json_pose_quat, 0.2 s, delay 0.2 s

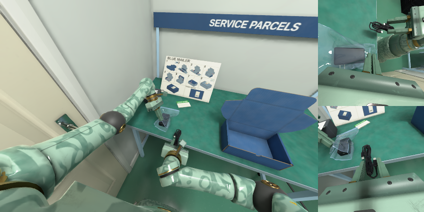R 422 0 53, 85 -7 -53, -8 -100 1, 34. L 532 123 82, -38 -50 -78, -92 27 28, 2. Base. Head 16 45. Camera 141 23 588, 68 20 -70, 28 -96 0
{"right": {"position": [0.422, 0.000, 0.053], "rotation": [0.022, 0.873, -0.033, 0.487], "gripper": 0.034}, "left": {"position": [0.532, 0.123, 0.082], "rotation": [0.325, 0.598, -0.729, 0.076], "gripper": 0.002}, "base": [0.000, 0.000, 0.000], "head": [0.280, 0.780]}

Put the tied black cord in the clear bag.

{"right": {"position": [0.397, 0.058, 0.052], "rotation": [0.016, 0.873, -0.023, 0.487], "gripper": 0.029}, "left": {"position": [0.531, 0.123, 0.082], "rotation": [0.325, 0.597, -0.729, 0.076], "gripper": 0.000}, "head": [0.278, 0.780]}
